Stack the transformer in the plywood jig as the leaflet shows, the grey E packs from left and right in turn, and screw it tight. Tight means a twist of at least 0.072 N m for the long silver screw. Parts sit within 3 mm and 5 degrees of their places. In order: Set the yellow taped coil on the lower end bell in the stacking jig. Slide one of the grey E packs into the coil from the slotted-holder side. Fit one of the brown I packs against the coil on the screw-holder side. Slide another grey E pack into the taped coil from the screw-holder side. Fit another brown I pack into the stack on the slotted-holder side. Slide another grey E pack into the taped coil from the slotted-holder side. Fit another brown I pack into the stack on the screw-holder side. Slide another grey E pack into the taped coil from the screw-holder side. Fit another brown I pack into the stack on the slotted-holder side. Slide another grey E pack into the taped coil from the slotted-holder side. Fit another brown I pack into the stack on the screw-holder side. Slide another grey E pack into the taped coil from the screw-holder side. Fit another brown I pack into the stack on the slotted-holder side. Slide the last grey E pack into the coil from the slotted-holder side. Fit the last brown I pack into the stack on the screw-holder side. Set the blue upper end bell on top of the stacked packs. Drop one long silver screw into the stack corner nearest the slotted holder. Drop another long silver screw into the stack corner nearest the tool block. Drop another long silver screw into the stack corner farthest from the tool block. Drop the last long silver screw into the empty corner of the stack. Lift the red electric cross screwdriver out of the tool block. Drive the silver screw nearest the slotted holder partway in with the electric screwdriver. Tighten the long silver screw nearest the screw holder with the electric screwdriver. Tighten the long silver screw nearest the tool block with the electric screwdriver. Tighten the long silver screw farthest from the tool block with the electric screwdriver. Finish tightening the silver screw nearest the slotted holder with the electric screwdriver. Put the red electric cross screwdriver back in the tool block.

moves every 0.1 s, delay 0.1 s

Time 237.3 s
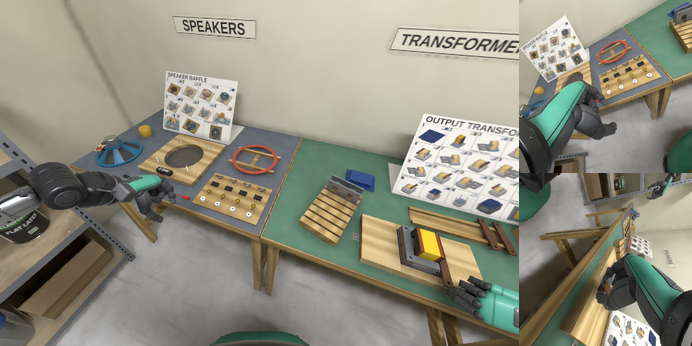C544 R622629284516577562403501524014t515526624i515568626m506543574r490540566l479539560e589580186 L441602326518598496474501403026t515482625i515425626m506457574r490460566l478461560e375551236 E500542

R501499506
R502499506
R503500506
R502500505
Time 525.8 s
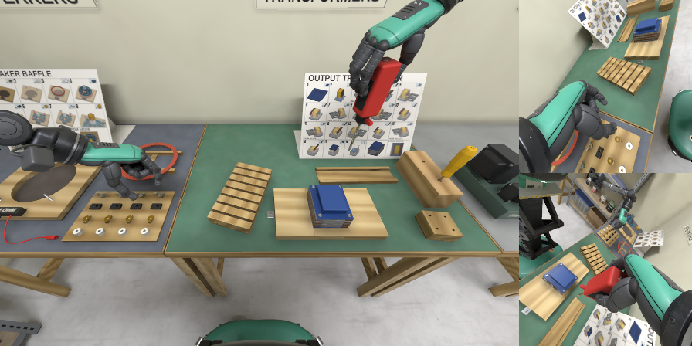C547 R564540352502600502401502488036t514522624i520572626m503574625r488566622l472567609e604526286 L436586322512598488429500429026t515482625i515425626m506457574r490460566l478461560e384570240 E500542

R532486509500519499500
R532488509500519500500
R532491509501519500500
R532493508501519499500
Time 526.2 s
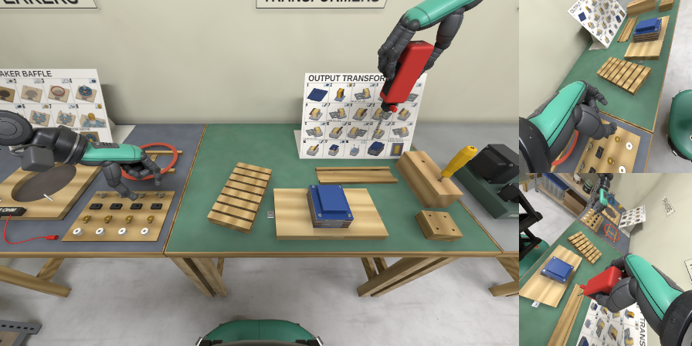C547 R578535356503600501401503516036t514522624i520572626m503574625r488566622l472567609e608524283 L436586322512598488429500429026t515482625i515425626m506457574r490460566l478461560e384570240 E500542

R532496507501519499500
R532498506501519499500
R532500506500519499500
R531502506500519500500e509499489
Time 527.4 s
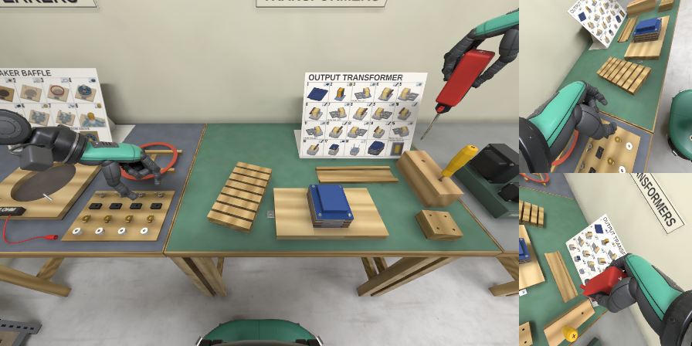C547 R618544365504600500448502585036t514522624i520572626m503574625r488566622l472567609e618526270 L436585322512598488429500429026t515482625i515425626m506457574r490460566l478461560e384570240 E500542

R527521505501519500500
R526522506501519500500
R526525506501519501500
R524526506501519501500
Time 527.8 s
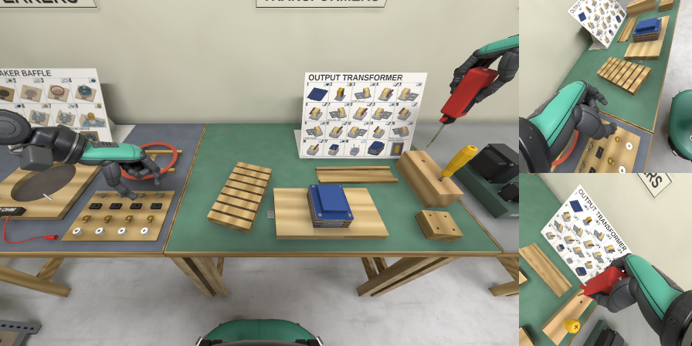C547 R630554367503600500474501597036t514522624i520572626m503574625r488566622l472567609e620529267 L436585322512598488429500429026t515482625i515425626m506457574r490460566l478461560e384570240 E500542

R521525505501517501500
R517521504501514501500
R512515502500510500500
R507508501500507500500
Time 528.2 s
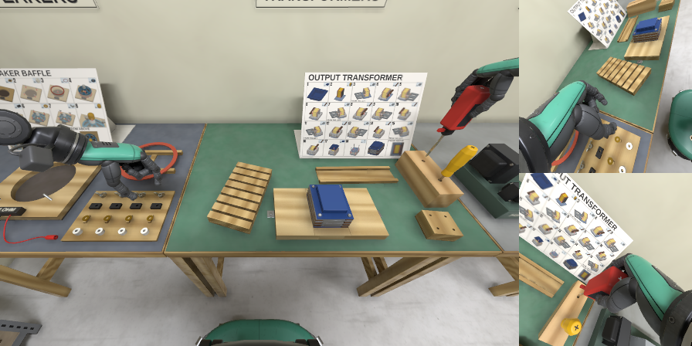C547 R638564369502600500495500600036t514522624i520572626m503574625r488566622l472567609e621532265 L436585322512598488429500429026t515482625i515425626m506457574r490460566l478461560e384570240 E500542

R503503501
R501499500
hold
hold
hold
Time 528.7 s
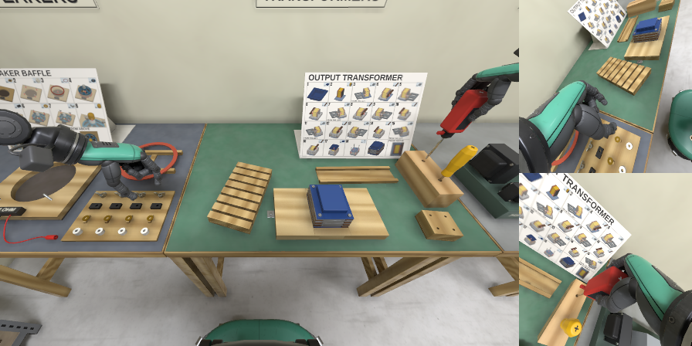C547 R639565369502600500498500600036t514522624i520572626m503574625r488566622l472567609e621532265 L436585322512598488429500429026t515482625i515425626m506457574r490460566l478461560e384570240 E500542

hold
hold
hold
hold
R499498499
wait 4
R500500500
R500502500500500501500
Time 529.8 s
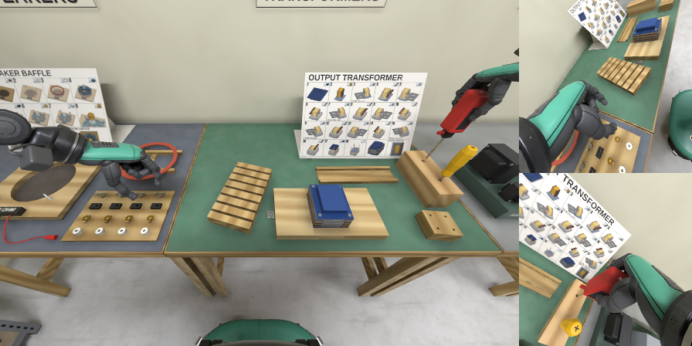C547 R639565369502600500498500600036t514522624i520572626m503574625r488566622l472567609e621532265 L436585322512598488429500429026t515482625i515425626m506457574r490460566l478461560e384570240 E500542

R500504500
R500504499
R500504499
R500504499
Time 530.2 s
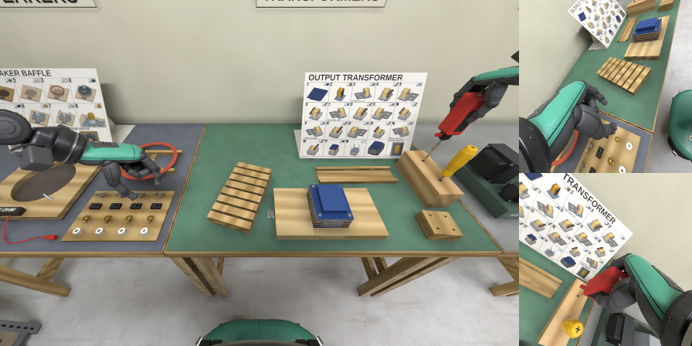C547 R639567369501600500498500600036t514522624i520572626m503574625r488566622l472567609e621533265 L436585322512598488429500429026t515482625i515425626m506457574r490460566l478461560e384570240 E500542

R500504500
R500504500
hold
R500501499
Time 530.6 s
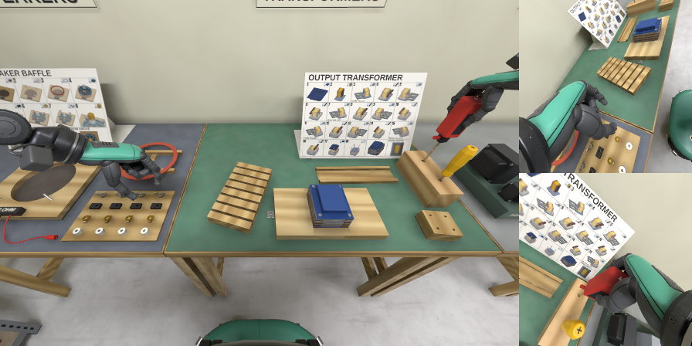C547 R639569369501600500498500600036t514522624i520572626m503574625r488566622l472567609e621534265 L436585322512598488429500429026t515482625i515425626m506457574r490460566l478461560e384570240 E500542

hold
hold
hold
R499501500
R499505499500500501500
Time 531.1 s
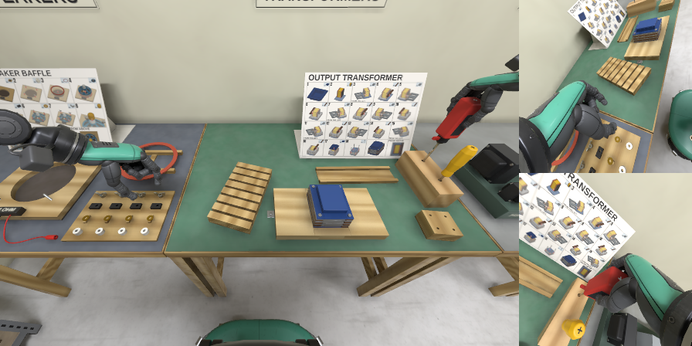C547 R639570369501600500498500600036t514522624i520572626m503574625r488566622l472567609e621534264 L436585322512598488429500429026t515482625i515425626m506457574r490460566l478461560e384570240 E500542

R499512499
R500517499
R499520500
R499520500
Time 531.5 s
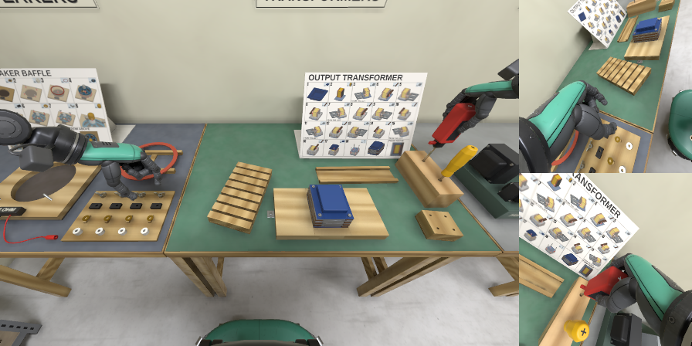C547 R639576369500600500498500600036t514522624i520572626m503574625r488566622l472567609e622536264 L436585322512598488429500429026t515482625i515425626m506457574r490460566l478461560e384570240 E500542

R499516499
R500511499e500501498
R500505499e500499499
R500502499e500499499
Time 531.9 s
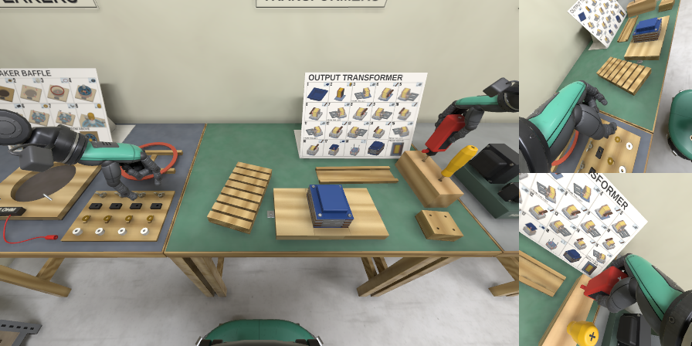C547 R639584369500600500498500600036t514522624i520572626m503574625r488566622l472567609e622538263 L436586322512598488429500429026t515482625i515425626m506457574r490460566l478461560e384570240 E500542

Re500500499
R499498500
hold
hold
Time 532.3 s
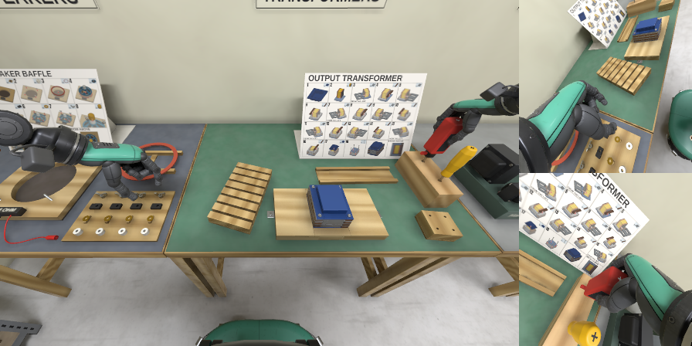C547 R638584369500600500498500600036t514522624i520572626m503574625r488566622l472567609e622538263 L436586322512598487429500429026t515482625i515425626m506457574r490460566l478461560e384570240 E500542

R500499499t502524493i500485496m501490497
Rt501509498i500495499m500496499
Rt500499500i500501500m500501500r500501500l500501500
Rt500499500i500501500r500502500l500502500
Rt500499500i500502500m500502500r500503500l500503500
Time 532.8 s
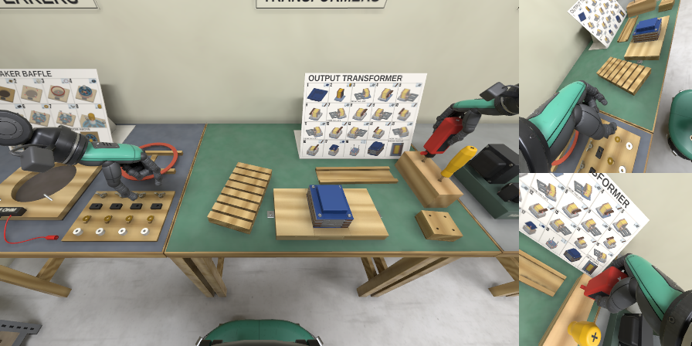C547 R639584369500600500498500600041t514519624i520574626m503575625r488567622l472569609e622538263 L436586322512598488429500429026t515482625i515425626m506457574r490460566l478461560e384570240 E500542

Rt500499500i500502500m500502500r500503500l500503500
Rt500494500i500505500m500506500r500507500l500507500
Rt501489500i501510500m500510500r500515500l500514500
Rt501489500i501511500m501511500r500516500l500517500
Ri501507500m501506500
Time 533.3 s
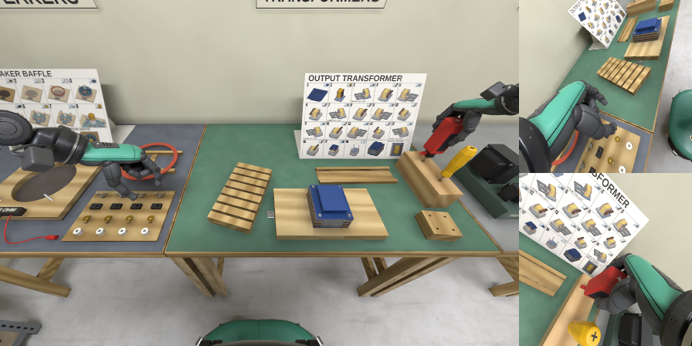C547 R639584369500600500498500600056t514512624i520582626m503583625r488579622l472580610e622538263 L436586322512598488429500429026t515482625i515425626m506457574r490460566l478461560e384570240 E500542

Rm501501500
hold
hold
hold
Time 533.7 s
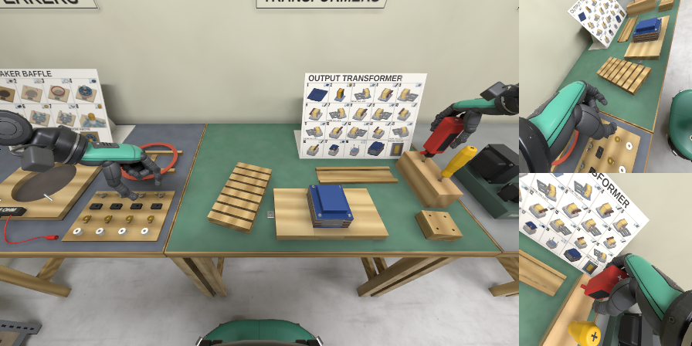C547 R639584369500600500498500600065t515507624i521587626m504587625r488586622l472589609e622538263 L436586322512598488429500429026t515482625i515425626m506457574r490460566l478461560e384570240 E500542

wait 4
R500499500
R500495500
R500490500
R500482500
R500474500
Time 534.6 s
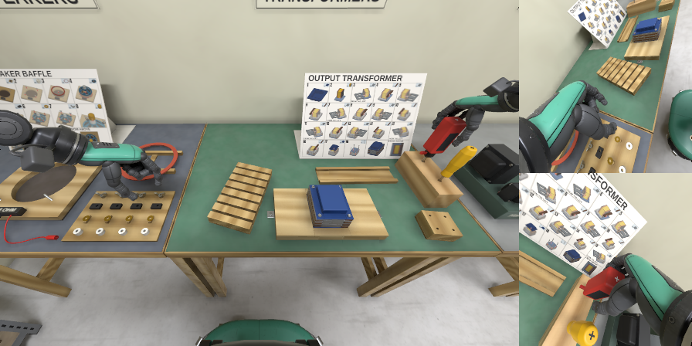C547 R639580369500600500498500600065t515507624i521587626m504587625r488586622l472589609e622537263 L436586322512598488429500429026t515482625i515425626m506457574r490460566l478461560e384570240 E500542

R499468500
R500467500
R500474500
R500483500
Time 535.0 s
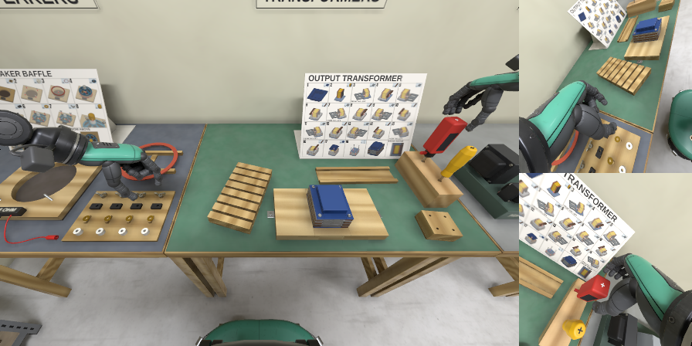C547 R639567369500600501498499600065t515507624i521587626m504587625r488586622l472589609e621533265 L436586322512598488429500429026t515482625i515425626m506457574r490460566l478461560e385570240 E500542

R500492500
hold
hold
hold
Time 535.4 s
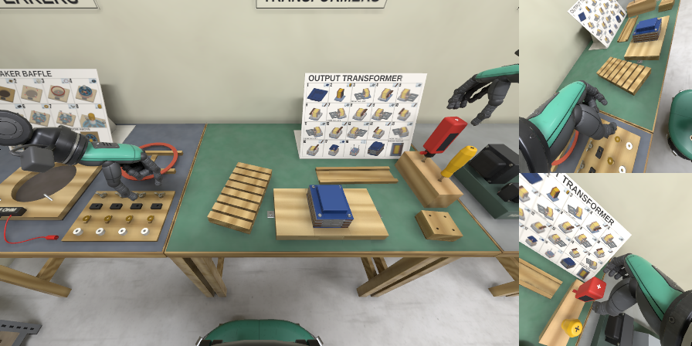C547 R639565369500600500498500600065t515507624i521587626m504587625r488586622l472589609e621533266 L436586322512598488429500429026t515482625i515425626m506457574r490460566l478461560e384570240 E500542

hold
R500500500
hold
hold
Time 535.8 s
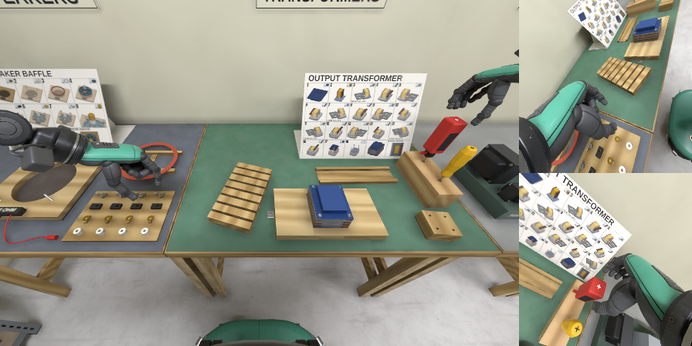C547 R639565369500600500498500600065t515507624i521587626m504587625r488586622l472589609e621533266 L436586322512598488429500429026t515482625i515425626m506457574r490460566l478461560e384570240 E500542

R500500500
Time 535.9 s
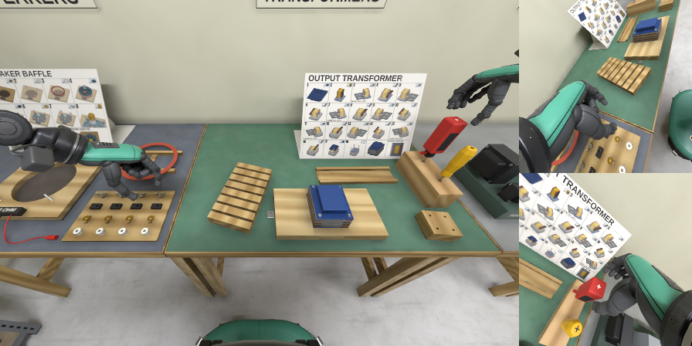C547 R639565369500600500498500600065t515507624i521587626m504587625r488586622l472589609e621533266 L436586322512598488429500429026t515482625i515425626m506457574r490460566l478461560e384570240 E500542

hold
hold
hold
hold
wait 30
done
